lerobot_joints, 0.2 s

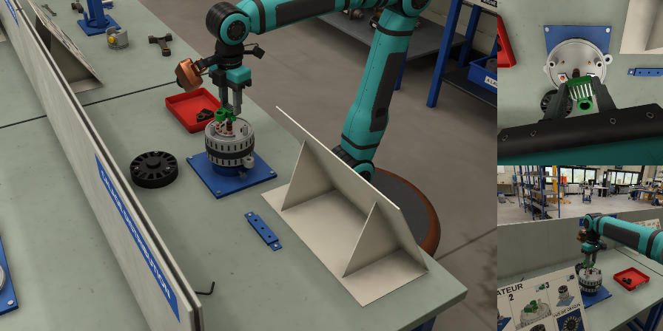R joints -12 -16 109 0 87 -15, 484 87 212, 0 0 -100, -45 89 0, 39. Base. Camera 765 1186 894, -23 -76 -61, -96 29 -1
{"j1.pos": -11.6, "j2.pos": -15.9, "j3.pos": 109.3, "j4.pos": 0.0, "j5.pos": 86.6, "j6.pos": -15.0, "grip.pos": 35, "forward.pos": 0.0, "left.pos": 0.0, "turn_left.pos": 0.0}

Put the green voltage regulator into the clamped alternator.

{"j1.pos": -10.3, "j2.pos": -18.9, "j3.pos": 112.8, "j4.pos": 0.1, "j5.pos": 86.3, "j6.pos": -4.1, "grip.pos": 27, "forward.pos": 0.0, "left.pos": -0.1, "turn_left.pos": 0.0}
